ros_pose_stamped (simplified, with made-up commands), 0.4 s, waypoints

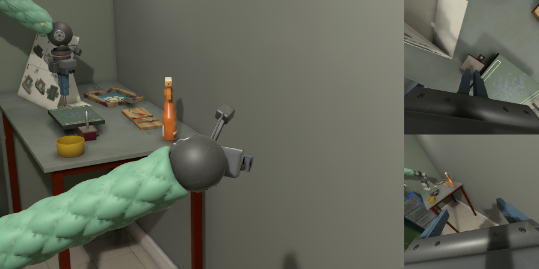R 817 -335 243, 34 90 -27, 91 -39 -13, 110. L 511 819 92, 0 0 -100, 58 -81 0, 9. Base. Camera 584 -1394 639, 18 93 -31, 98 -19 -1
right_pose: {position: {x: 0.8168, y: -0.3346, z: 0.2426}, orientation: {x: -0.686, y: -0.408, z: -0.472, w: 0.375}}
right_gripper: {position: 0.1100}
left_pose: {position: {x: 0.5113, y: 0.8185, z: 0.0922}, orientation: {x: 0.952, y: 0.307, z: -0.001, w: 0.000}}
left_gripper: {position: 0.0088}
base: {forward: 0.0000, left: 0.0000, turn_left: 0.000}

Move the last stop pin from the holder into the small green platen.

right_pose: {position: {x: 0.8169, y: -0.3344, z: 0.2425}, orientation: {x: -0.685, y: -0.408, z: -0.473, w: 0.375}}
left_pose: {position: {x: 0.5082, y: 0.8185, z: 0.0891}, orientation: {x: 0.954, y: 0.299, z: -0.001, w: 0.002}}
left_gripper: {position: 0.0000}
base: {forward: -0.0001, left: 0.0000, turn_left: 0.000}
